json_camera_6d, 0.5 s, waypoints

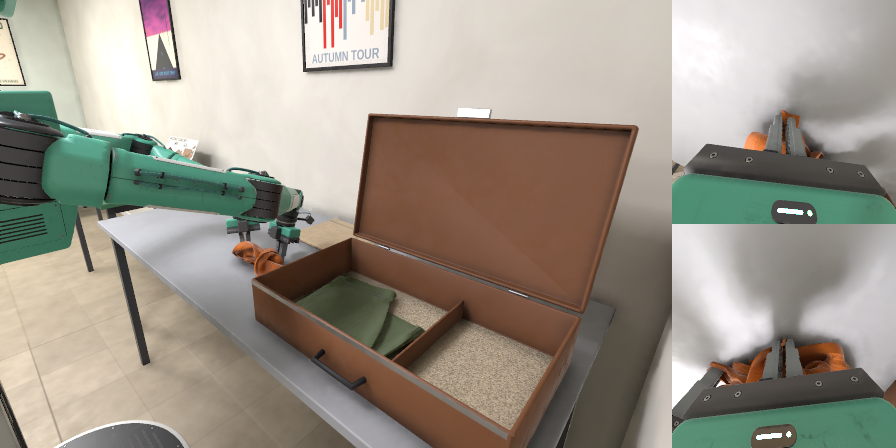R -190 119 1212, -20 96 18, 71 27 -65, 6. L -312 97 1269, 9 98 15, 97 -13 21, 7. Base. Camera 1345, -1 -94 -35
{"right": {"position": [-0.190, 0.119, 1.212], "rotation": [0.678, -0.001, 0.735, 0.708, 0.269, -0.653], "gripper": 0.006}, "left": {"position": [-0.312, 0.097, 1.269], "rotation": [-0.221, -0.128, 0.967, 0.971, -0.125, 0.205], "gripper": 0.007}, "base": [0.000, 0.000, 0.000]}

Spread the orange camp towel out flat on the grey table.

{"right": {"position": [-0.192, 0.110, 1.208], "rotation": [0.668, -0.007, 0.744, 0.719, 0.265, -0.643], "gripper": 0.007}, "left": {"position": [-0.314, 0.086, 1.270], "rotation": [-0.213, -0.130, 0.968, 0.973, -0.121, 0.198], "gripper": 0.007}, "base": [0.000, 0.000, 0.000]}
